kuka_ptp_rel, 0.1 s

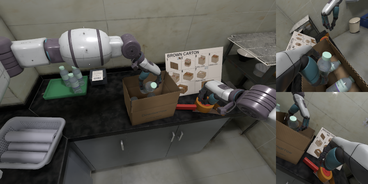R joints 72 57 -69 122 37 -49 43, 666 -121 208, 24 13 -96, 83 48 27, 0, tips 20 52 152, 31 65 155, 5 65 154. L joints 95 54 -88 106 82 -54 -2, 673 160 202, -7 8 -99, -58 81 11, 49, tips 22 -22 153, 30 -92 155, 5 -91 154. Torso joints 526. Base. Head 20 46. Camera 156 28 703, 65 24 -72, 35 -94 0

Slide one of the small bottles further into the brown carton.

L: PTP_REL {A1 -1.39, A2 -0.45, A3 -0.55, A4 -0.86, A5 -1.09, A6 1.43, A7 -0.23}
L: GRIP(34.1)
